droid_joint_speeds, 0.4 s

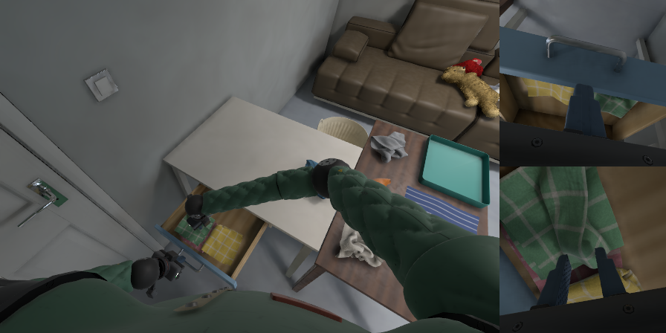R joints 54 -1 -114 79 -129 62 45, 499 262 714, 6 5 -100, 80 -60 2, 30. L joints -15 64 -52 124 -3 -42 52, 322 298 780, 42 -21 -88, 45 89 0, 0. Torso joints 938. Base. Head 6 53. Camera 133 15 1688, 59 6 -80, 10 -100 0

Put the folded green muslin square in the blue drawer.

[-0.05, -0.03, -0.01, -0.11, -0.01, -0.05, -0.04, 0.72, 0.00, 0.00, 0.00, 0.00, 0.00, 0.00, 0.00, 1.00, 0.000, 0.000, 0.000, 0.000, 0.00, 0.00]
